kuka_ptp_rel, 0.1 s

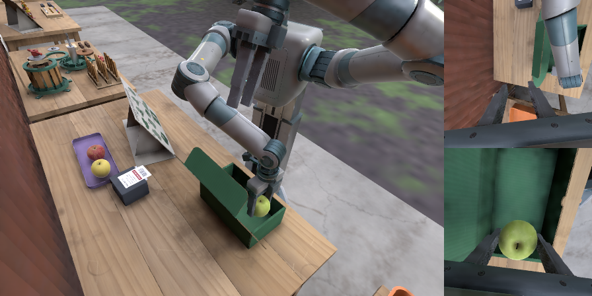R joints 91 -20 -113 79 -85 67 20, 451 253 117, 0 0 -100, -98 20 0, 77. L joints 125 40 -86 105 105 -100 -24, 576 205 588, 35 0 -94, -94 1 -35, 46. Torso joints 778. Base. Camera 984 467 868, -61 -45 -66, -63 78 5

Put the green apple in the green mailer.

R: PTP_REL {A1 -2.63, A2 0.06, A3 -0.24, A4 -1.56, A5 -1.92, A6 -0.05, A7 -0.25}
R: GRIP(71.3)
